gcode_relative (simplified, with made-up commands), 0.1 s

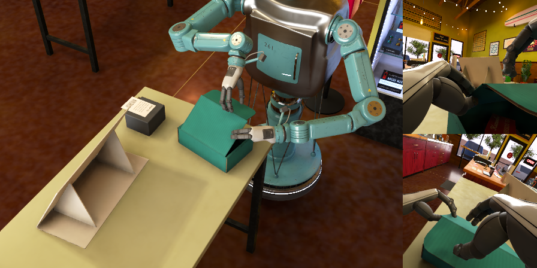R 523 31 189, 17 34 -92, 98 -9 15, 54, tips 15 12 124, 21 81 126, 4 81 125. L 598 80 131, 17 -88 -44, -85 10 -51, 1, tips 14 -41 122, 21 -54 123, 6 -60 125. Base. Camera 1690 704 1385, -58 -41 -71, -57 82 -1

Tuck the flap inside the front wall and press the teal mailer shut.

T1 G91 G1 X-0.8 Y1.3 Z-0.4 A0.0 B0.1 C-0.1 S54.3
T2 G91 G1 X0.0 Y0.0 Z0.0 A0.0 B0.0 C0.0 S0.0
